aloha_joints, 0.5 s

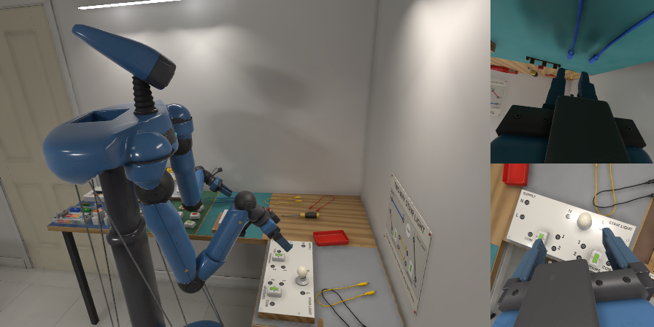R joints -18 4 141 -1 -111 1, 465 -96 219, 55 16 -82, 28 -96 0, 94. L joints 89 12 89 52 -102 95, 258 627 58, 76 -9 -64, 12 99 0, 24. Torso joints 676. Base. Camera 332 -1032 888, 2 93 -36, 100 -4 -6
[1.554, 0.213, 1.562, 0.899, -1.778, 1.664, 0.26, -0.309, 0.078, 2.465, -0.016, -1.929, 0.021, 1.00, 0.676, 0.000, 0.000, 0.000]

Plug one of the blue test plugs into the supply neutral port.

[1.498, 0.197, 1.479, 0.886, -1.691, 1.609, 0.26, -0.309, 0.077, 2.466, -0.017, -1.929, 0.021, 1.00, 0.675, 0.000, 0.000, 0.000]
